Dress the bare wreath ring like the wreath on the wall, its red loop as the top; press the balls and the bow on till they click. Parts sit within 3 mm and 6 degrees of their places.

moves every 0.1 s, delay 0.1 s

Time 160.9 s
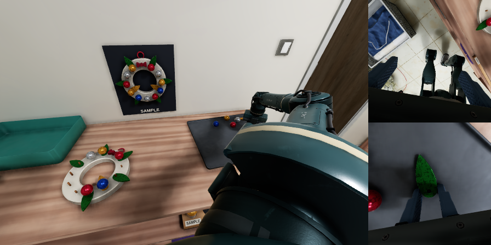C535 R600627400500600500587500451029e591548329 L407544240500600499565501576110e400503167 E450535

R500480499500499500500
R499471499500496500500
R495467497500491500500e510502489
R483467493500485500500
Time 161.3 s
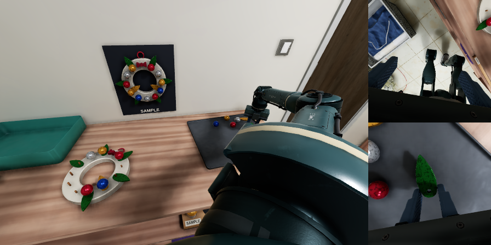C535 R599617399500600500589500455029e593547327 L407544240500600499565501576110e400503167 E450535

R471471488500482500500
R460480483500481500500
R453489480499481500500
R450496479499480500500e505502493
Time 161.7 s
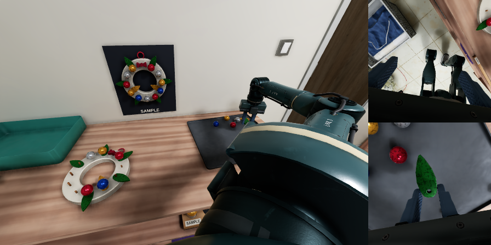C535 R586607394500600501598500479029e599548321 L407545240500600499565501576110e400503167 E450535

R449499479499480501500e502503497
R449501479500480501500e500502500
R449501479500481501500e498499503
R449501479499481500500e495499507
